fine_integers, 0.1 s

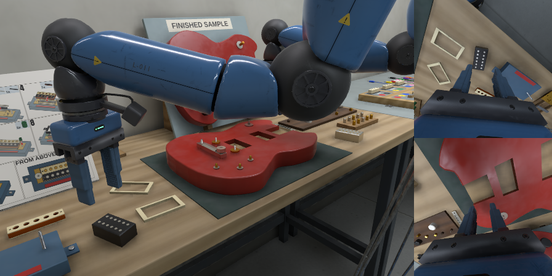R 482 -123 97, 0 1 -100, 38 92 1, 32. L 446 450 103, 0 0 -100, -24 97 0, 48. Base. Camera 13 624 340, 67 -66 -35, -71 -70 -5
48176,-12294,9733,-6120,-30792,-112,3180,44598,45027,10300,3851,-31162,25,4778,0,0,0

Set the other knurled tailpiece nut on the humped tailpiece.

47823,-17748,9703,-5857,-30874,17,3180,44576,45043,10301,3851,-31162,15,4778,-10,1,3
